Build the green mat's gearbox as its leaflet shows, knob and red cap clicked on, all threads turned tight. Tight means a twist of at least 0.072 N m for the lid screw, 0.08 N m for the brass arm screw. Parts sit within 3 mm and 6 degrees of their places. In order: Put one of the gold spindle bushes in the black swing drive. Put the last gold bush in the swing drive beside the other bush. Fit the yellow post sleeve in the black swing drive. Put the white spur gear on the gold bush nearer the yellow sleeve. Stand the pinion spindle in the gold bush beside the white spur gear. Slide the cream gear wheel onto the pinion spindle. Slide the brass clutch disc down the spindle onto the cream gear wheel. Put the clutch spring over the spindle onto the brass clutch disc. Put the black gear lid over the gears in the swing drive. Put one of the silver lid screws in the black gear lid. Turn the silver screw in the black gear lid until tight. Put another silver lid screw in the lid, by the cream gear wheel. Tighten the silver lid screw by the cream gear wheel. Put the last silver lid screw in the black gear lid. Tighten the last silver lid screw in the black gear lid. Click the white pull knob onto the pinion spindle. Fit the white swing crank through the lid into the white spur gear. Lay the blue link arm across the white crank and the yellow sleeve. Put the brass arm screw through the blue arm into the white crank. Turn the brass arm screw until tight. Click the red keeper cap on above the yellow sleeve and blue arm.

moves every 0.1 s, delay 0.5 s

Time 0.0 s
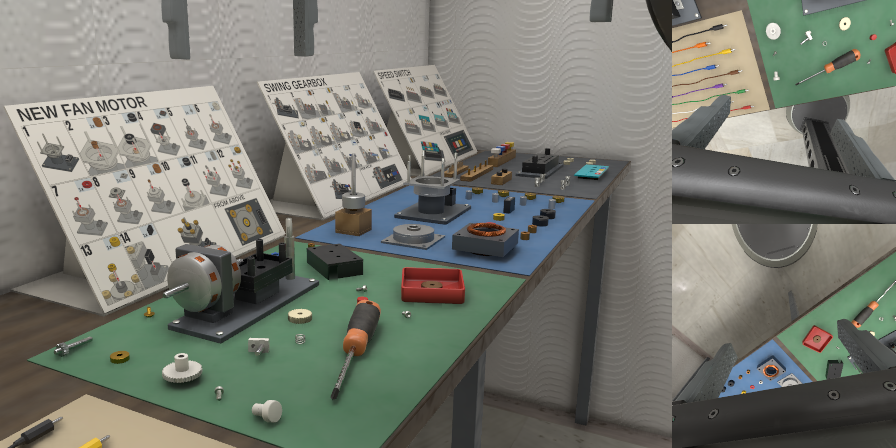C515 R581495441500600500418500443110e634417477 L481503404500600500582500557110e491425342

hold
B504500501
B516500505
B532500510
B545501514
B555501517
B560501518
B559501517
B553501516
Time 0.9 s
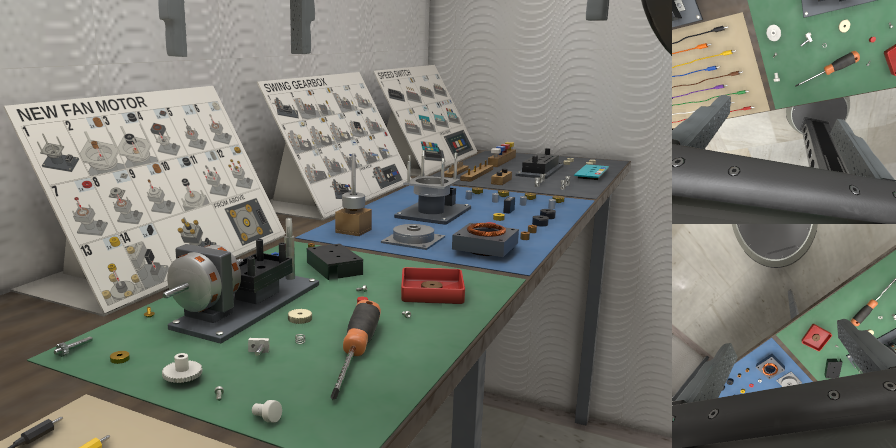C515 R580495443500600501418500443110e632417479 L480502404499600501582500557110e490425343

B541500512
B527500508
B511500506
B502500512
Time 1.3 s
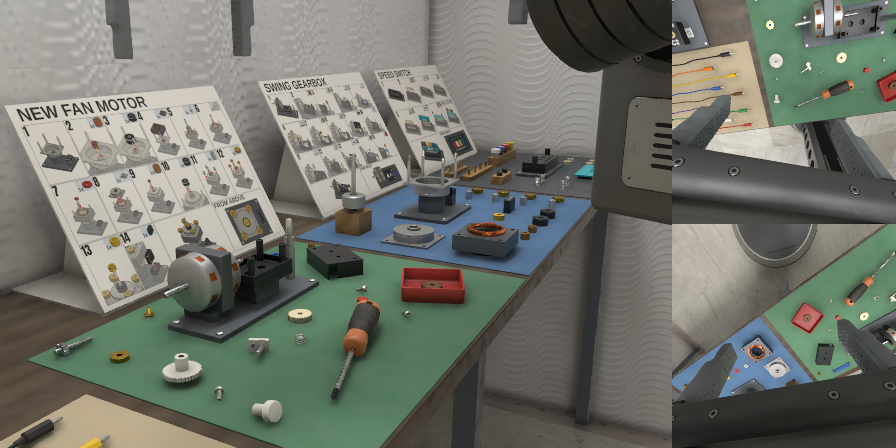C515 R562495460500600500421500439110e615417497 L463503417500600500579500561110e479425354

B499500525
L502499497 B500500543
L498501498 B500500557
R496501500 B500500567
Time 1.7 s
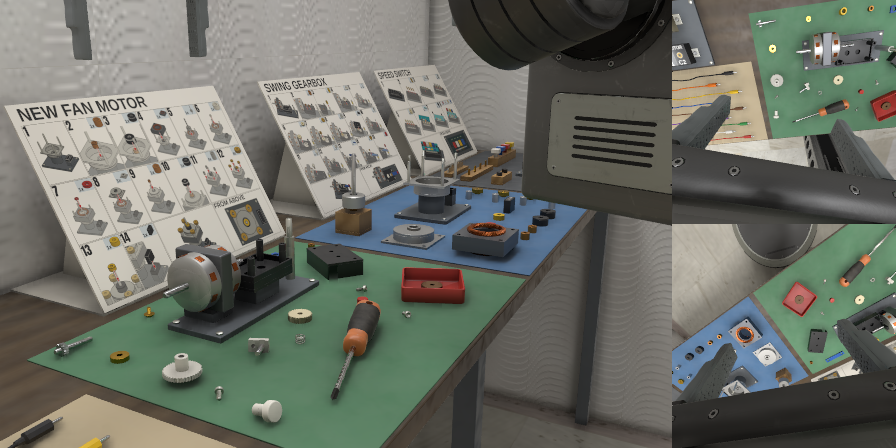C515 R550496471500600500423500436110e600417511 L453503425500600500577500564110e470425363

B500500570
B500500570
B500500566
B500500555
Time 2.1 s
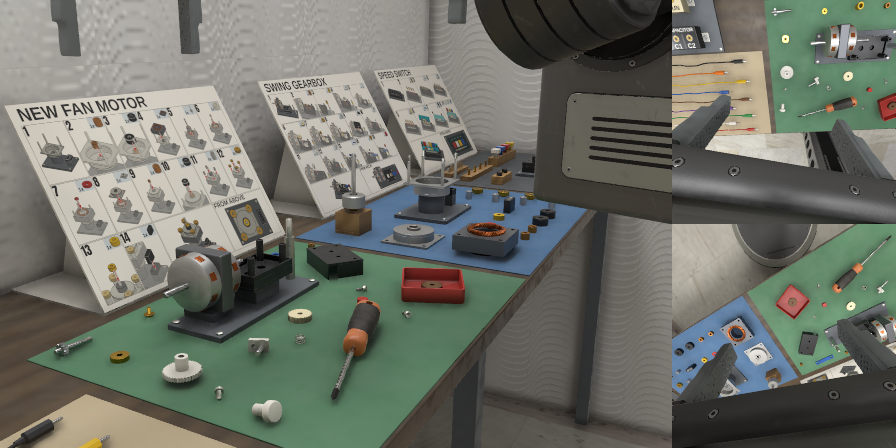C515 R546495466500600500429500430110e593417511 L454502411499600500571500570110e473425355

B500500540
B500500523
L500500503
R501500502 L500499503
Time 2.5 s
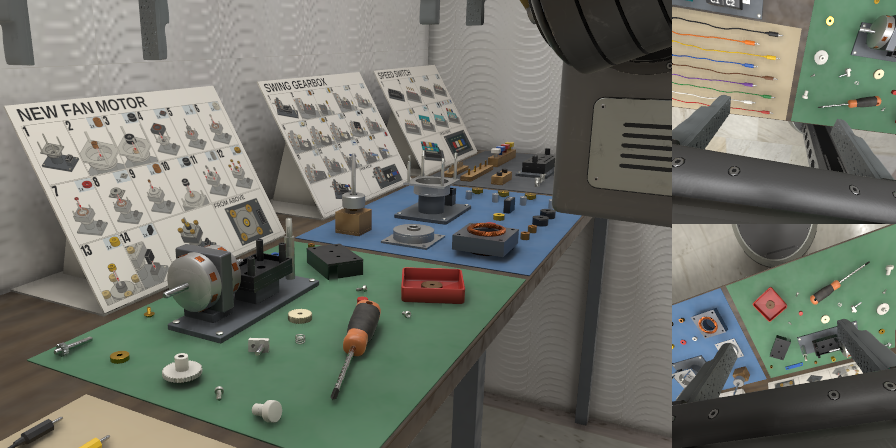C515 R534495454500600500444500417110e572417508 L455503382500600500556500583110e485425331

hold
R501500501
hold
hold
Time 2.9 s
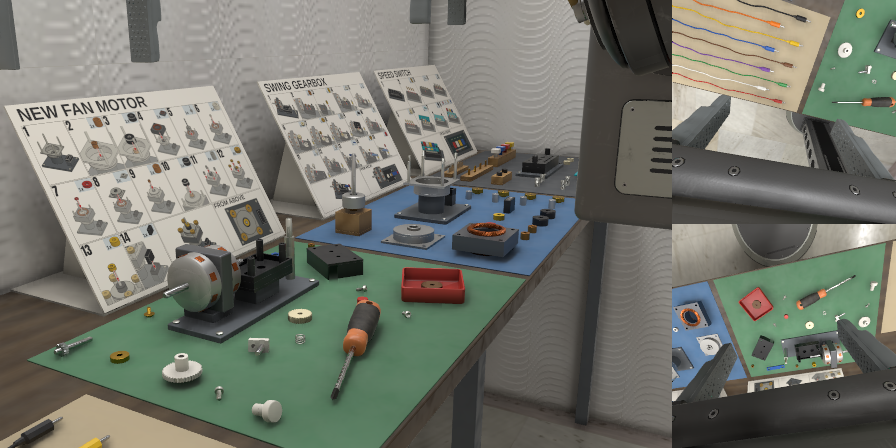C515 R530495447500600500453500412110e560417504 L458503367500600500547500588110e496425317

hold
hold
hold
L501500499
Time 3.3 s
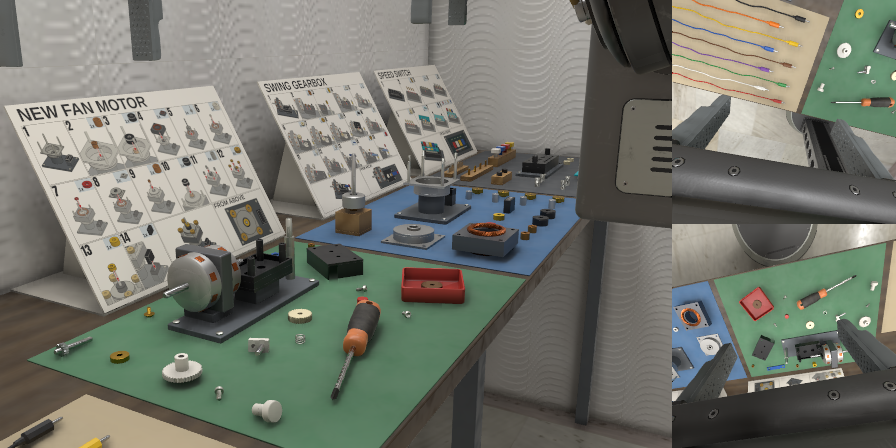C515 R530495447500600500453500412110e560417504 L458502368500600500547500588110e496425318

L501500497
L503501493501500499500
L505501489502500498500
L508502485504500497500
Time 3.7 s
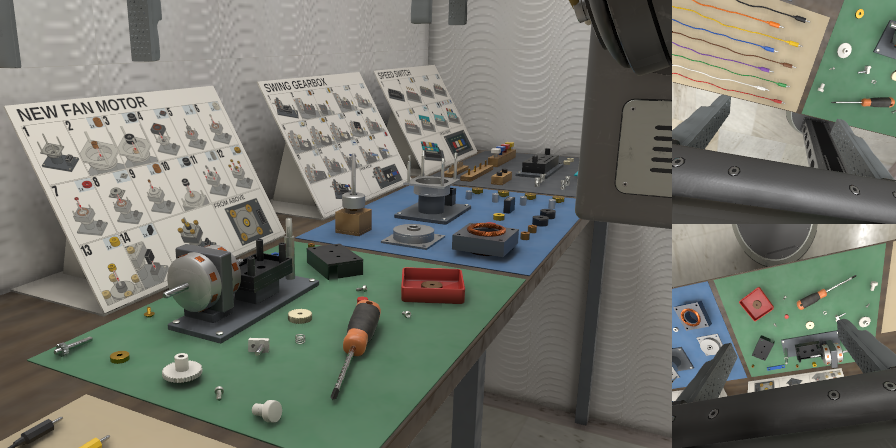C515 R530495447500600500453500412110e560417504 L458502368500600500547500588110e496425318

L511504482504500496500
L514506479505500495500e511512473
L517508478506501494500e513515470
L520509478508502494500e514520466
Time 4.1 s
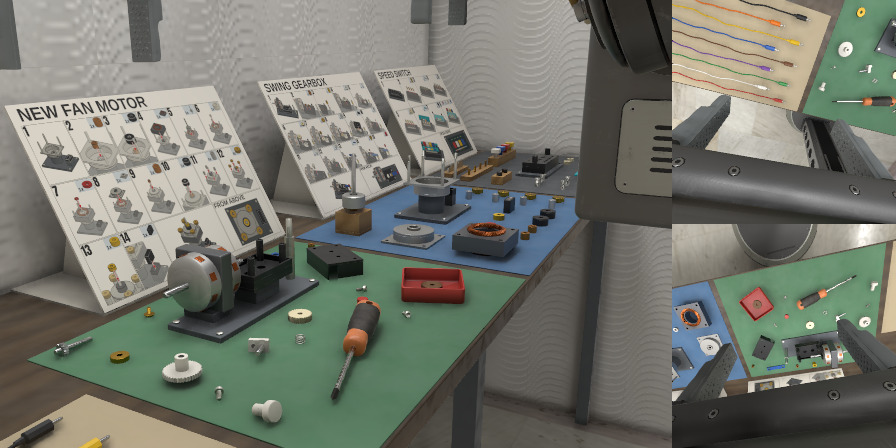C515 R530495447500600500453500412110e560417504 L459503367501600501547499588110e496425317

L523512479509503493500e513526464
L526515481511504492500e512531463
L529519485512506491500e511537463
L531521490514508491500e510543465
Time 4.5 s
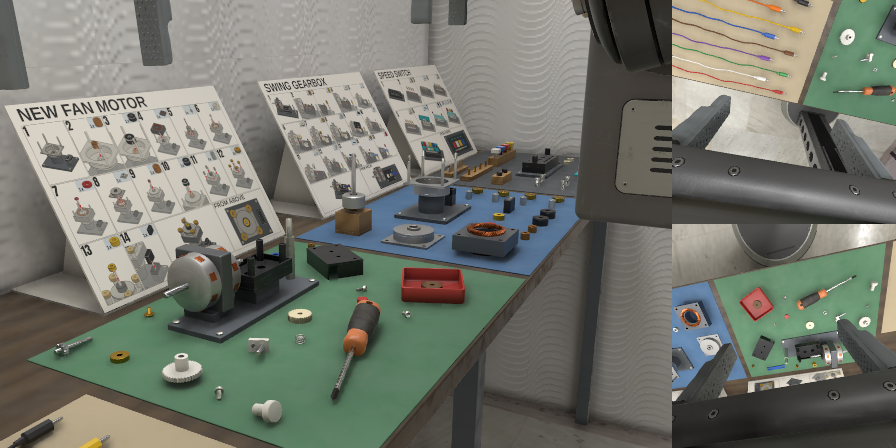C515 R530495447500600500453500412110e560417504 L463504360506600507547491588110e499429308

L535523496515510490500e507549468
L537524502517513490500e504554472
L539524509519516489500e500559476
L540523515520518490500e496562483
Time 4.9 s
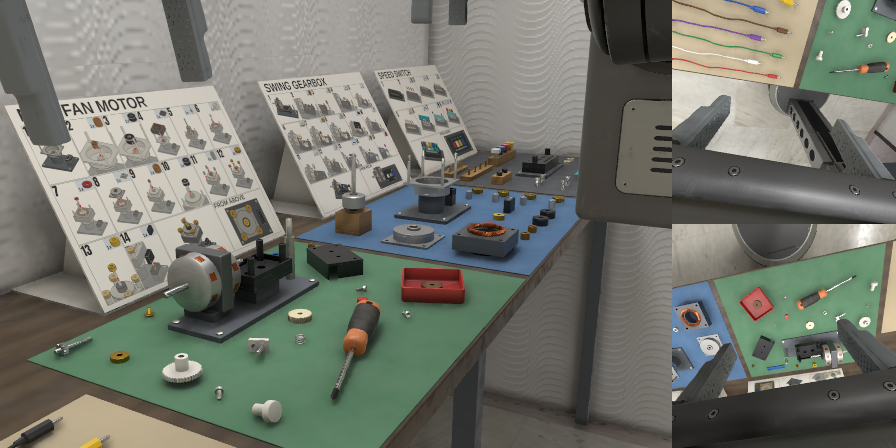C515 R530495447500600500453500412110e560417504 L471509352516597519549476584110e504438295

L541521521521521490500
L543518526522525491500e483568498
L545515530523528492500e477570508
L541512531522528494500e474565517
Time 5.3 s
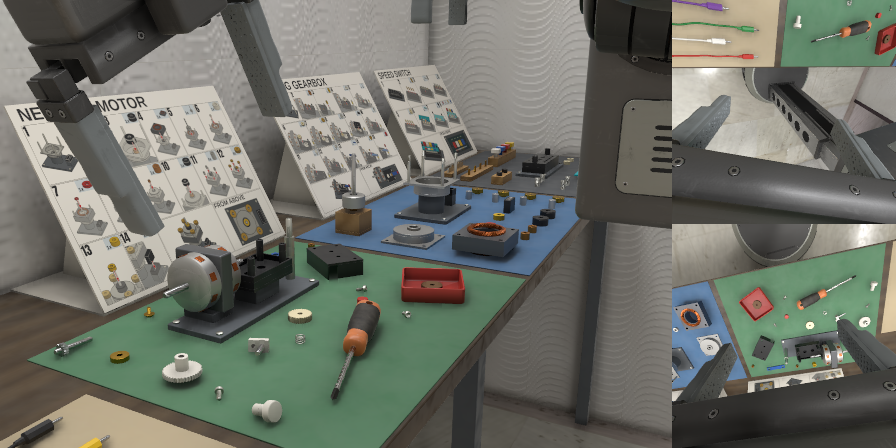C515 R530495447500600500453500412110e560417504 L485518350531588535556453569110e507456282

L529510531515522496500e471550524
L512511528506511498500e471532524
L499511527498502499500e475517523
L494511527494498501500e475510524
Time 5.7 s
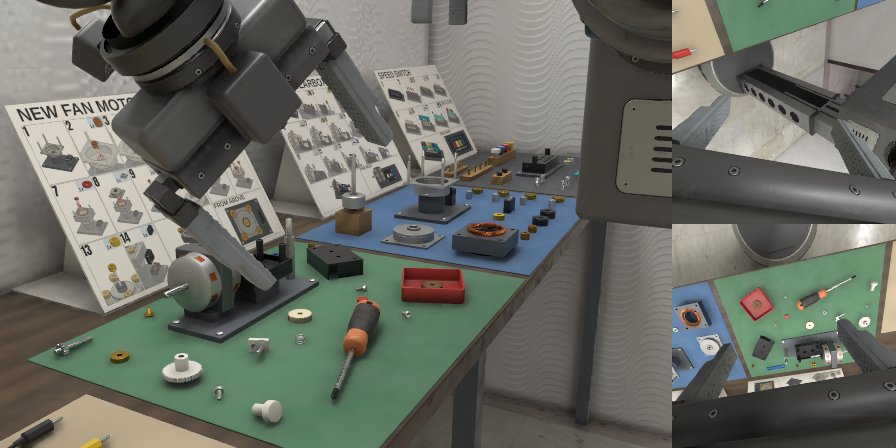C515 R530495447500600500453500412110e560417504 L500526358553572545564431535110e503481277

L493510527492497502500e473504526
L493510526492497503500e473499526
L493508525492497504500e475493525
L493508524491497505500e475488526
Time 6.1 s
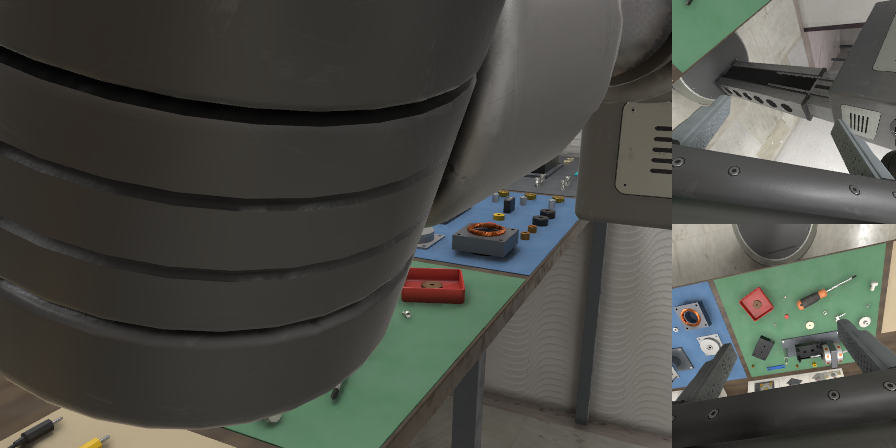C515 R530495447500600500453500412110e560417504 L509530369567562541565424508110e493501285

L492506522490497506500e474484528
L491506520489497507500e477479528
L490505518489497509500e480475528
L488504515489496510500e482471526
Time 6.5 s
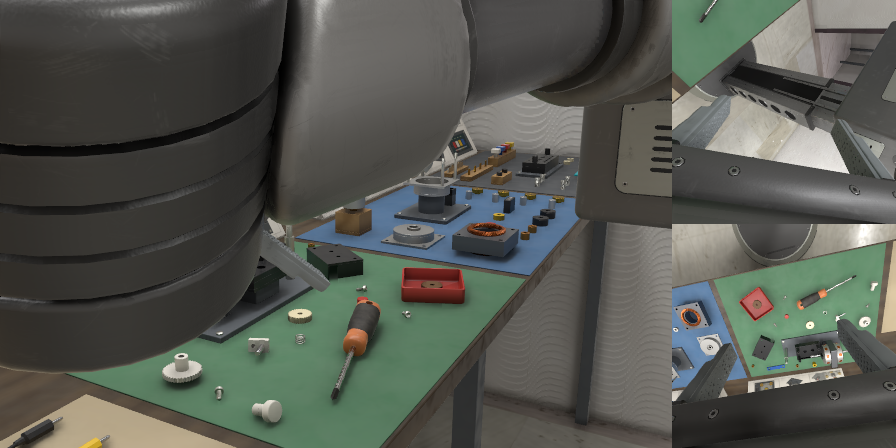C515 R530495447500600500453500412110e560417504 L507534379564567537566427517110e483503295

L487503512489496510500e484469525
L486502510489495511500e487467525
L485502508489494511500e489466522
L484501505490494512500e494464522
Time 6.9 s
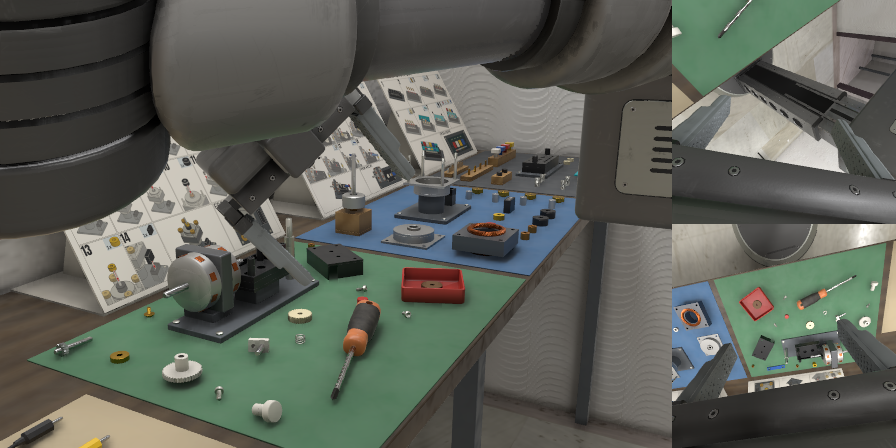C515 R530495447500600500453500412110e560417504 L504537387557576529571436528110e474498305

L482499503490493512500e495465518
L481497500491493512500e499464516
L481497499491493512500e500464515
L481496497492493512500e502467513
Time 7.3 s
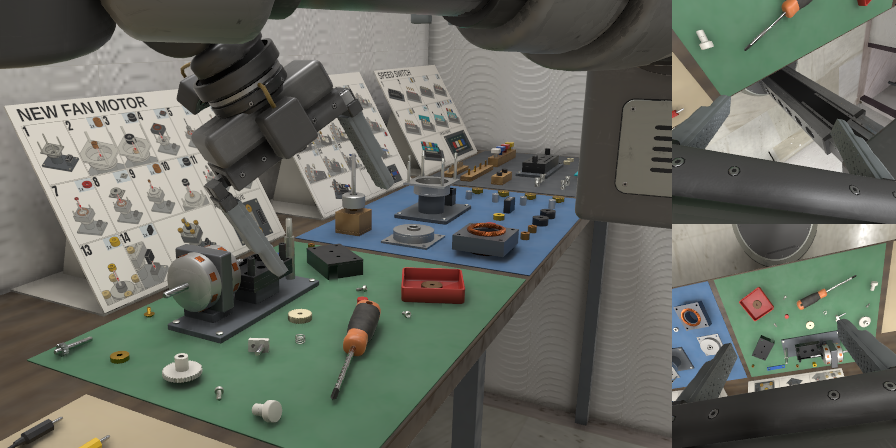C515 R530495447500600500453500412110e560417504 L499538392545587520577451541110e468487315

L482495496493493512500e504468511
L482494495494493511500e506470510
L483494494494493510500e506472508
L485494495495494509500e506475507
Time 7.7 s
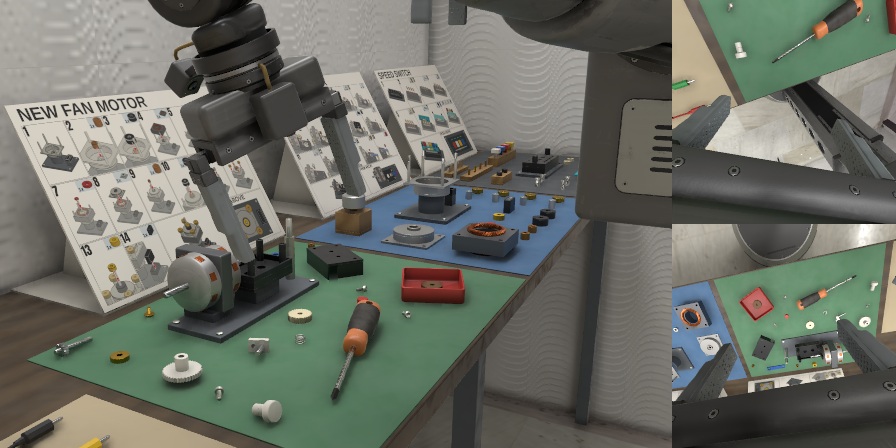C515 R530495447500600500453500412110e560417504 L492538393529595512579469553110e466473323

L486494495496494508500e506479506
L488495495497495507500e506483504
L490495495497496506500e505486503
L492496496498497505500e504489503
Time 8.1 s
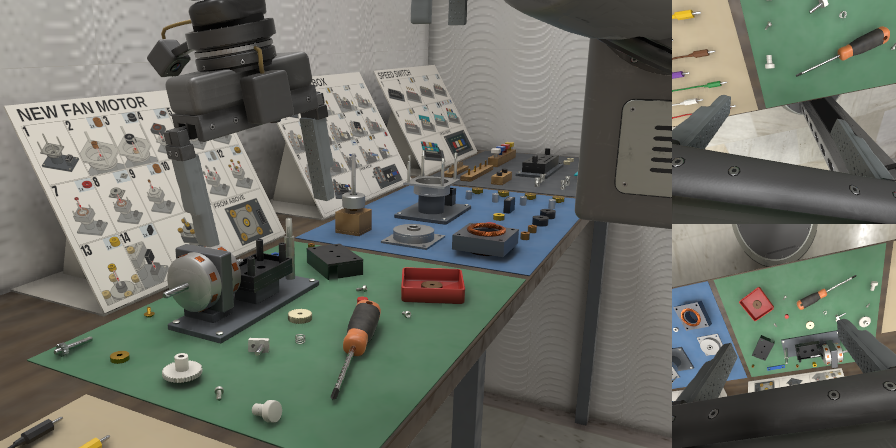C515 R530495447500600500453500412110e560417504 L485536392514599506577485562110e467461327

L495496498e503492502
L497498499
hold
hold
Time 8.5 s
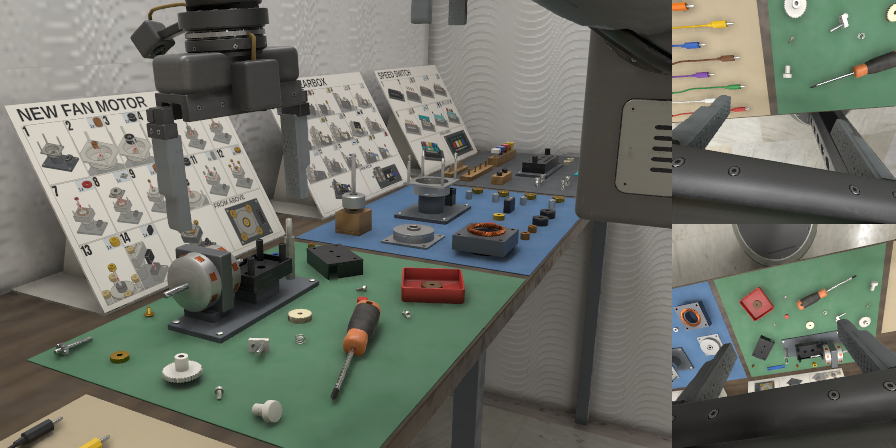C515 R530495447500600500453500412110e560417504 L480534390504600502573496569110e470453329

hold
R498505505500506500460
R494512512500515500460
R488524524500529500460
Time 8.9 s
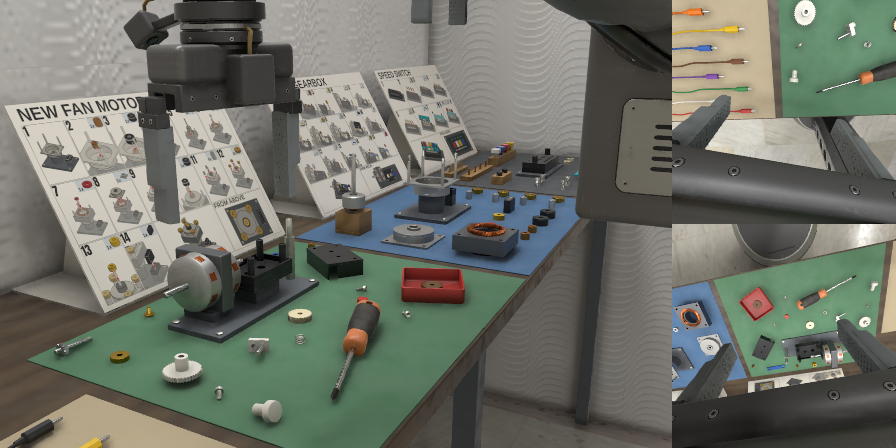C515 R530495447500600500453500412110e560417504 L478533389500600500571499570110e471450330

R483533534500541500460
R479541541500551500460e488528529
R477543544500555500460e493523527
R478544544500555500473e494524526
R478543544500555501500e492529527
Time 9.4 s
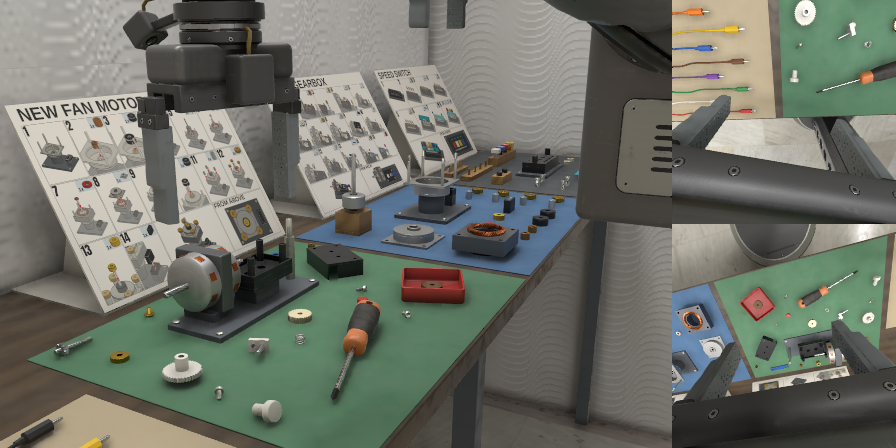C515 R529497449500600500446500416091e559418505 L478533389500600501571499570110e471450329

R478544544500555501500e491535528
R477544545501556501500 L500500500
R477544545501556500500
R477544544500556500500
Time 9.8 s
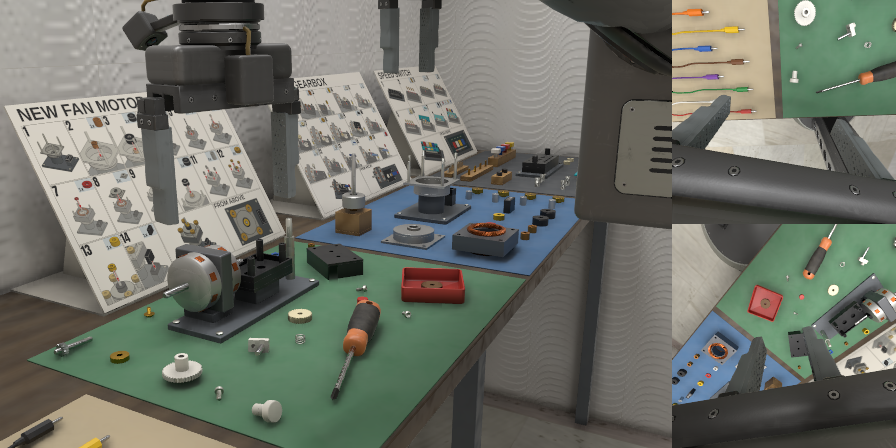C515 R522511463501600500408500461034e555428515 L478533389501600500571499570110e471450329

R477544544500556501500
R477544545501556501500
R477543545501555501500
R477544544500555500500e496536513
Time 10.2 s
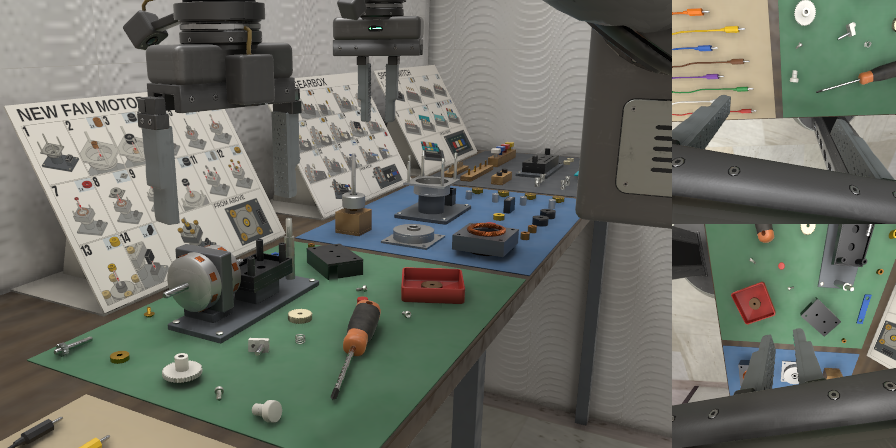C515 R514528480500600500405500532021e552440526 L478533389500600501571499570110e471450329

R476544544500556501500
R476543544501555501500
R477542543501554501500
R479539540501550501500
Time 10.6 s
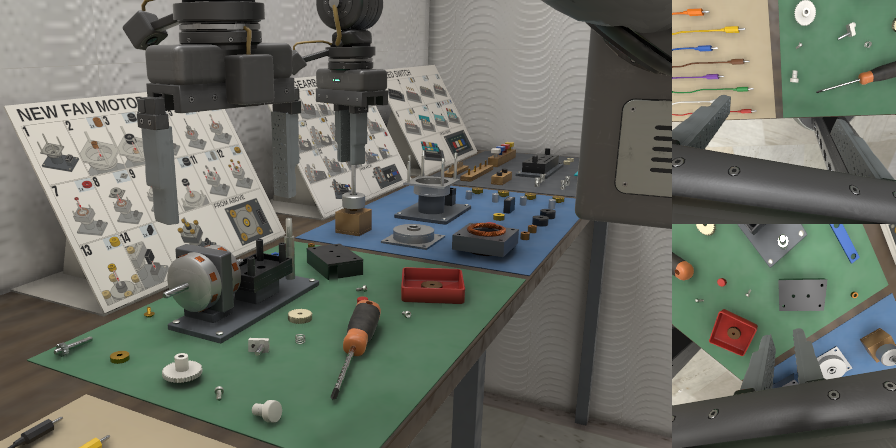C515 R506545496500600500451501587021e550455534 L478533389500600501571499570110e471450329

R484530531500539501500
R488520520500526501500
R493509510500514501500
hold
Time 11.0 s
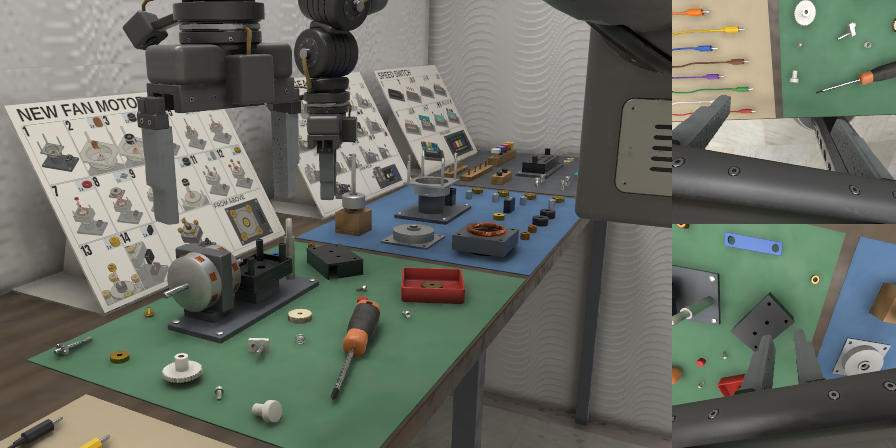C515 R498561513501600499521500598021e548469539 L478533389500600500571499570110e471450329

hold
hold
hold
R500512499
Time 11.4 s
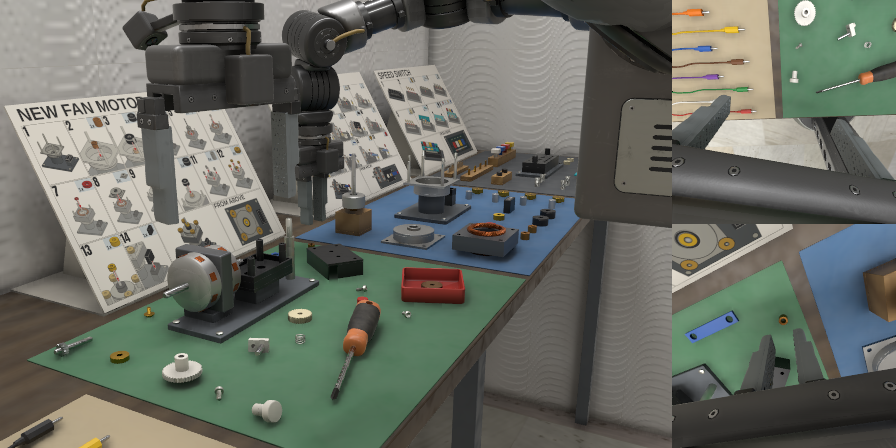C515 R492574526500600499568500573021e546481539 L478533389500600500571499570110e471450329

R501523499501499500500
R501527498
R500520499
R500512500
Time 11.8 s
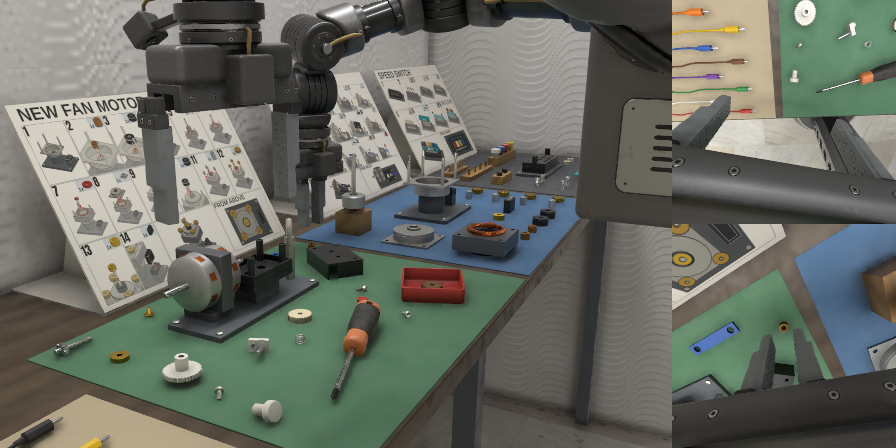C515 R491574526500600500571500570021e546482539 L478533389500600500571499570110e471450329

hold
R500500500
hold
R500500499500500500479
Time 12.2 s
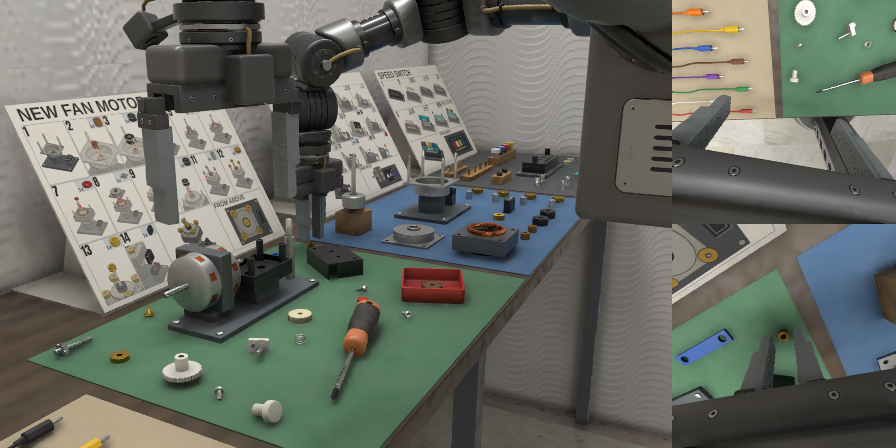C515 R491582526500600500571500571021e545486539 L478533389501600500571499570110e471450329

R500500500
hold
hold
hold
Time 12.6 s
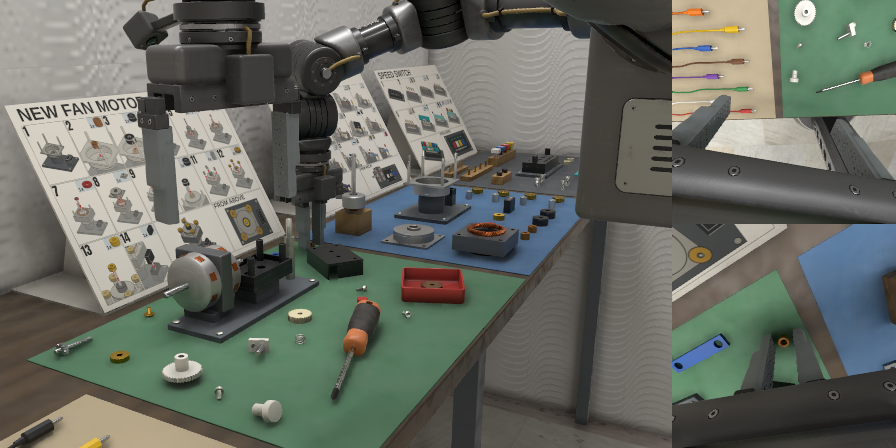C515 R491584526500600501571500571021e545488538 L478533389500600500571499570110e471450329

hold
R500488498
R499477494
R494469481500498500500
R490470465500496500500
